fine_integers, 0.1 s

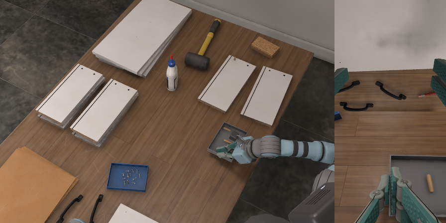R 399 -351 64, 67 1 -75, 0 -100 0, 1. L 552 212 159, 0 0 -100, 0 100 0, 120. Camera 151 397 1413, 31 -49 -81, -86 -50 -3
39948,-35091,6445,-29298,-20,-11177,123,55166,21179,15872,-17,-31411,-16,12000

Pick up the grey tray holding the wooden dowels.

40501,-34564,8023,-28737,454,-11067,41,55160,21188,15867,-18,-31414,-12,12000
